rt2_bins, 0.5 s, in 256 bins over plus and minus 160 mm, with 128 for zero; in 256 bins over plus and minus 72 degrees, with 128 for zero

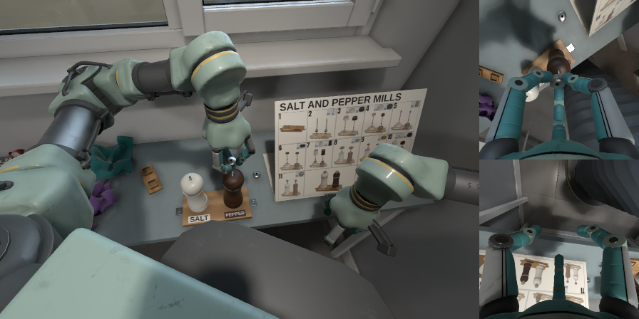R 365 -123 88, 0 0 -100, -15 99 0, 63, tips 0 -40 147, 34 20 147, -34 20 146. L 376 158 204, 5 -7 -100, 37 -93 8, 19, tips 0 15 147, 18 -10 146, -15 -9 147. Base. Head 21 52. Camera 95 28 611, 57 22 -79, 37 -93 0

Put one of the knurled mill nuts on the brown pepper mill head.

0 128 128 128 128 128 128 142 128 128 128 128 128 128 128 128 128 126 128 127 129 129 128 248 128 130 129 130 126 130 125 126 130 128 128 128 128 128
